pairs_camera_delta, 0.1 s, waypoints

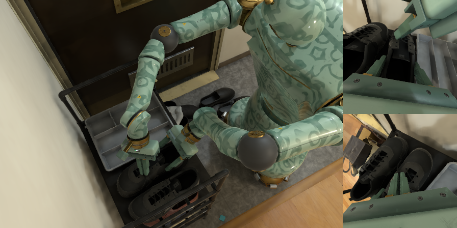R -91 190 1001, 8 84 54, -95 -10 30, 5. L -28 155 1045, -68 64 36, -50 -76 41, 72. Camera 1680, -2 -46 -89

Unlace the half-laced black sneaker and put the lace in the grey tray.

R: position x=-5 y=+3 z=+6 rotation rx=+0.1 ry=-0.2 rz=+0.6 grip=-1 | L: position x=+1 y=+6 z=+12 rotation rx=+0.3 ry=+1.5 rz=+0.1 grip=-10
